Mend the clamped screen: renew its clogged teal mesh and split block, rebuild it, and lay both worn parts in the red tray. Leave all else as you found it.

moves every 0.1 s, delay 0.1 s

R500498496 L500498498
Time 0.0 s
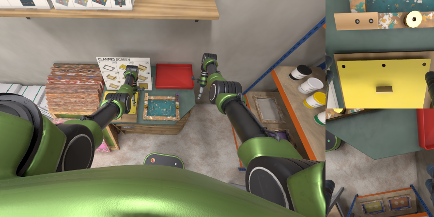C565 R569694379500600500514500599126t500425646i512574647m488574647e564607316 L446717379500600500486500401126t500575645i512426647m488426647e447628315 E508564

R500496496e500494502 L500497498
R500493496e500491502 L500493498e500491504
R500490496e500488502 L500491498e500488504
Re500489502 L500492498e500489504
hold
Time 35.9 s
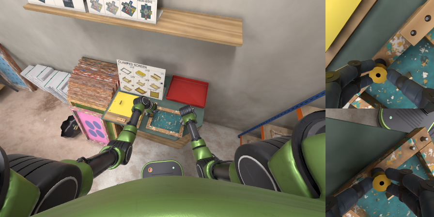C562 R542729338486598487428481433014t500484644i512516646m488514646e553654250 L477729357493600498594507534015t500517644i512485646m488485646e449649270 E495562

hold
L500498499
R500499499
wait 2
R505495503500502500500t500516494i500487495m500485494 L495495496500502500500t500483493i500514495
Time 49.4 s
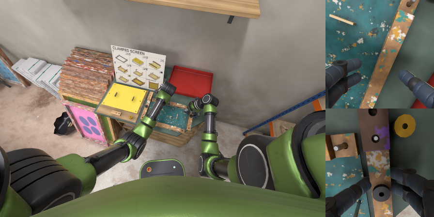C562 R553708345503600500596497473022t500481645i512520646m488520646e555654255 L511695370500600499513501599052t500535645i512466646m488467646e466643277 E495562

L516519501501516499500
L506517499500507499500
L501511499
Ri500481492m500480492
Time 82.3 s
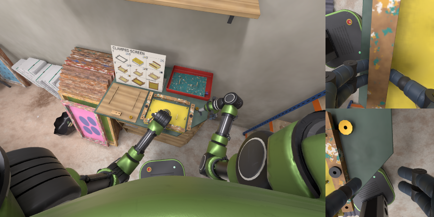C562 R574692336500600500596500472051t500466645i512534647m488534647e557654254 L503703324498600494527506596022t500519644i512480646m488480646e446654243 E495562

L499506499
L499506498
L499506498
L499506498
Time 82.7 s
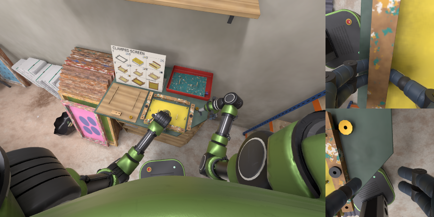C562 R574692336500600500596500472051t500466645i512534647m488534647e557654254 L503705324498600494527506596022t500519644i512480646m488480646e446654242 E495562

L499506498
L499507499
L499505499
L499503499
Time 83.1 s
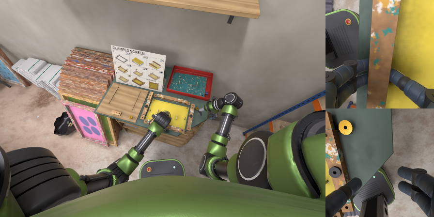C562 R574692336500600500596500472051t500466645i512534647m488534647e556654254 L503707324498600494527506596022t500519644i512480646m488480646e446654242 E495562

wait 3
Lt500485494i500516494m500515494
L499499499t500495498i500505498m500505498
Lt500501500i500499500m500499500
L499497499t500502500i500498500m500498500
L499489499t500503500i500497500m500497500
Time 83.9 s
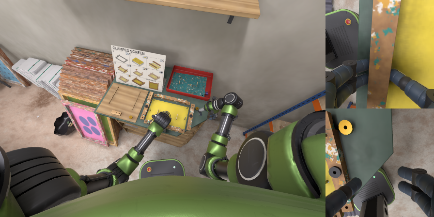C562 R574692336500600500596500472051t500466645i512534647m488534647e556654254 L503707324498600494527506596026t500521644i512478646m488478646e446654242 E495562

L500480499t500504500i500496500m500496500
L501469502t500513501i500489500m500489500
L502465508t500511501
L507471527500500499500
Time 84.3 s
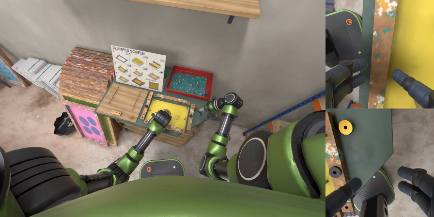C562 R574692336500600500596500472051t500466645i512534647m488534647e557654254 L503697326498600495527506596047t500533645i512469646m488469646e447654244 E495562

L513483548501500499500i500496500m500496500
L517493564502500499500t500502500
L519497572
L520498574502500499500t500501501
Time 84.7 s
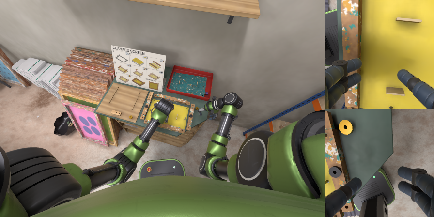C562 R574692336500600500596500472051t500466645i512534647m488534647e556654254 L508695344499600496527505596051t500535645i512467646m488467646e457651258 E495562

L520498575503500499500
L520498574
L519500571504500499500
L515507559
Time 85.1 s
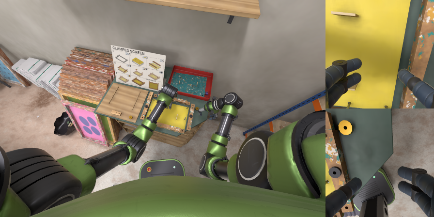C562 R574692336500600500596500472051t500466645i512534647m488534647e556654254 L516695372499600498527502596052t500535646i512466646m488466646e467642279 E495562

L511515544
L506521526502500499500
L503522511
L500516502
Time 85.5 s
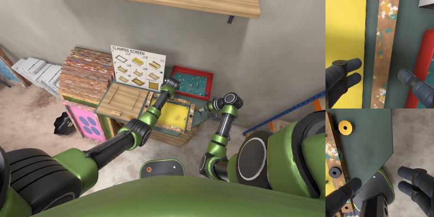C562 R574692336500600500596500472051t500466645i512534647m488534647e556654253 L518702381500600499527501596052t500535646i512466646m488466646e472634290 E495562

hold
hold
hold
hold
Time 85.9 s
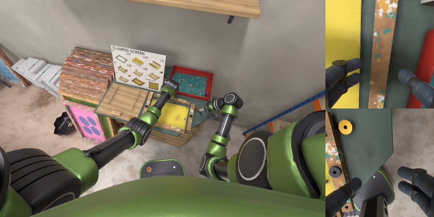C562 R574692336500600500596500472051t500466645i512534647m488534647e556654254 L518703382500600500527500596052t500535646i512466646m488466646e472634290 E495562

L500507499t500495500i500504501m500504501
L500514498t500487500i500511501m500511501
L500516498i500512500m500511500
L499513499t500487500i500513500m500512500
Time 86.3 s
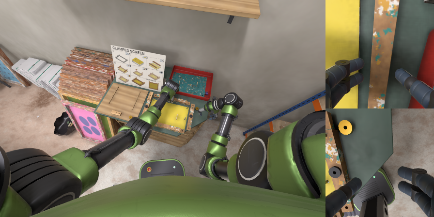C562 R574692336500600500596500472051t500466645i512534647m488534647e556654254 L519707381500600500527500596035t500525646i512474647m488474647e472633290 E495562

Lt500496499i500503499m500503499
L499502499t500489496i500508498m500508498
Lt500481492i500514495m500514495
L499498499t500476488i500520492m500520492
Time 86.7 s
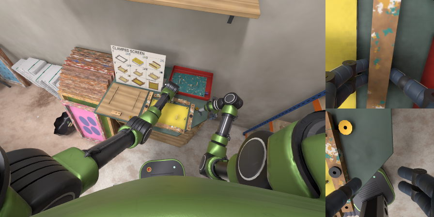C562 R574692336500600500596500472051t500466645i512534647m488534647e556654254 L519708382500600500527500596023t500519645i512479646m488479646e473633291 E495562

L499491499m500519493
L499481499t500477489i500521492m500521492
L499473499t500478490
L499468498
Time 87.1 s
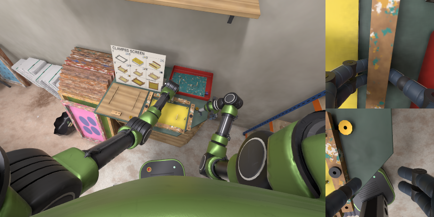C562 R574692336500600500596500472051t500466645i512534647m488534647e556654254 L519704382500600500527500596022t500518644i512479646m488479646e472634290 E495562

L498467493
L496469487499500500500
L493479475498500500500
L490492465
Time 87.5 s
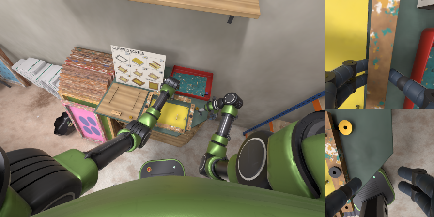C562 R574692336500600500596500472051t500466645i512534647m488534647e556654254 L518694378500600499527500596022t500518644i512479646m488479646e470637286 E495562

L491504469498500501500
L493511480
L497509491
hold
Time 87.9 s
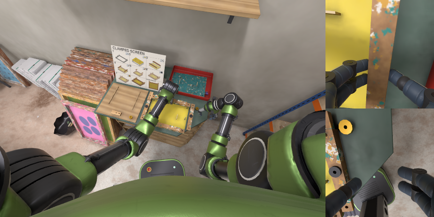C562 R574692336500600500596500472051t500466645i512534647m488534647e556654254 L515696370499600498527502596022t500518644i512479646m488479646e467642280 E495562

hold
hold
hold
hold
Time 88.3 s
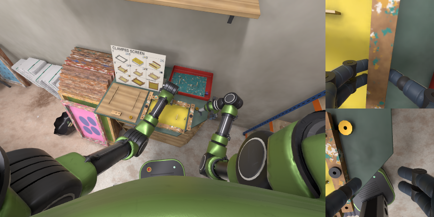C562 R574692336500600500596500472051t500466645i512534647m488534647e556654254 L515697370499600498527502596022t500518644i512479646m488479646e467642279 E495562

hold
L499501500498500500500
L499502501497499501500
hold
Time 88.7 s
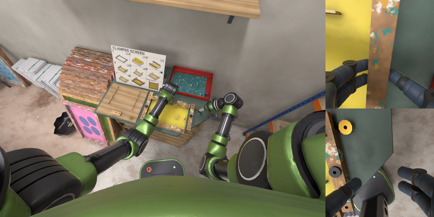C562 R574692336500600500596500472051t500466645i512534647m488534647e556654254 L515697370499600496527504596022t500518644i512479646m488479646e468641280 E495562

hold
Lt500479491i500522491
L499499499
L499499499500500500500
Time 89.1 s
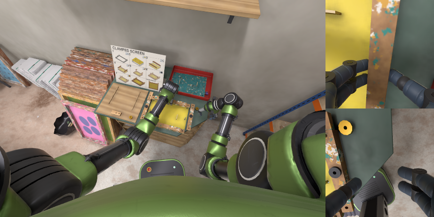C562 R574692336500600500596500472051t500466645i512534647m488534647e556654254 L515697370498600495526505596022t500518644i512479646m488479646e468641281 E495562

hold
hold
L499500499
L499502499500500501500
L499503499
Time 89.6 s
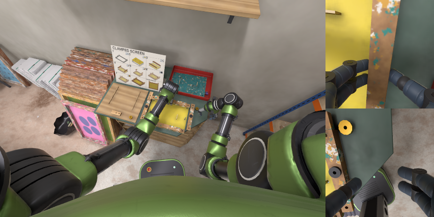C562 R574692336500600500596500472051t500466645i512534647m488534647e556654254 L515698370498600495526506596022t500518644i512479646m488479646e468640281 E495562

L499504499
L499505499
L499505499
L499505499
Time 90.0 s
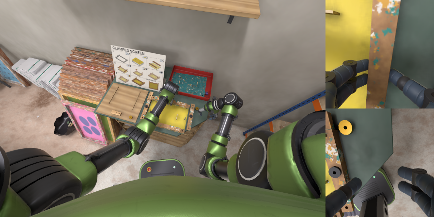C562 R574692336500600500596500472051t500466645i512534647m488534647e556654254 L515700370497600494526506596022t500518644i512480646m488479646e468640281 E495562

L499505499
L499506499
L499506499
L499506499
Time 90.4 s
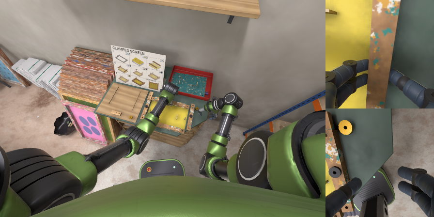C562 R574692336500600500596500472051t500466645i512534647m488534647e556654254 L515702370497600494526506596022t500518644i512480646m488479646e468640282 E495562

L499506500
L500506500
L500506500
L499506500
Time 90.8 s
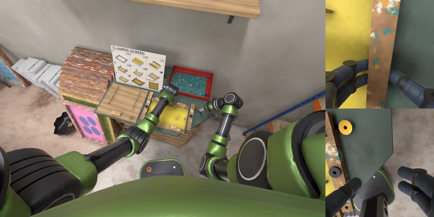C562 R574692336500600500596500472051t500466645i512534647m488534647e556654254 L515705371497600494526506596022t500518644i512480646m488479646e469640282 E495562

L499506499
L499506499
L499504499
hold
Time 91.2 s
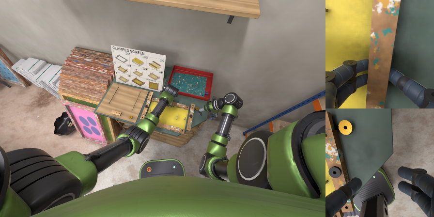C562 R574692336500600500596500472051t500466645i512534647m488534647e556654254 L515707371497600495526506596022t500518644i512479646m488479646e469640282 E495562

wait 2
R498499499 Lt500489496i500511496m500511496
R497499500 Lt500499500i500501500m500501500
R496499500 L499499499t500502500i500499500m500499500
R495500500 L499497499t500503500i500497500m500497500
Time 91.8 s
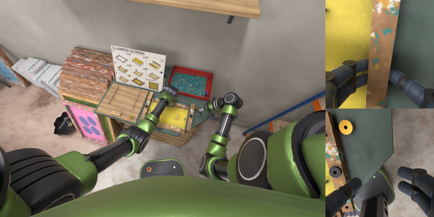C562 R574692336500600500596500472051t500466645i512534647m488534647e556654254 L515707371497600495526506596024t500519644i512478646m488478646e469640282 E495562

R495500500 L499490499t500503500i500497500m500497500
R494500501 L499480499t500509500i500492500m500492500
R493500501 L499470499500498500500t500512501i500490500m500490500
R492500501 L497465499500493500500t500511501
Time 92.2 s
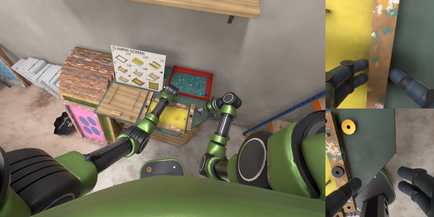C562 R572692337500600500596500471051t500466645i512534647m488534647e556654253 L515702371497600495526506596040t500528645i512471647m488471646e469640282 E495562

R492500501 L492472498500479501500m500495500
R491500501 L487482498501464502500
R490500501 L483492497501451502500t500502500i500499500
R489500502 L482496498502445502500
